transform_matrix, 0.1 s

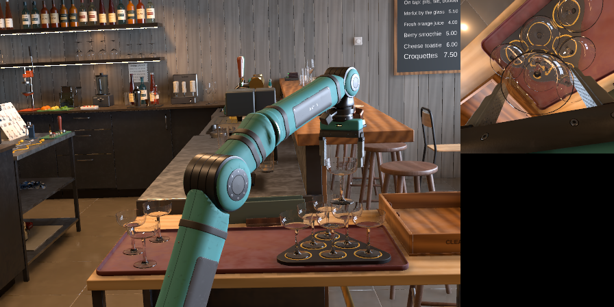R 596 -576 278, 0 0 -100, 54 84 0, 93. Camera -1024 -101 599, 98 -10 -17, -11 -99 -4
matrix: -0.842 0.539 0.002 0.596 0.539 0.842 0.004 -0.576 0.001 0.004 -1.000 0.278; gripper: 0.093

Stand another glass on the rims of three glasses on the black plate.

matrix: -0.843 0.538 0.000 0.591 0.538 0.843 0.001 -0.595 0.000 0.001 -1.000 0.268; gripper: 0.086
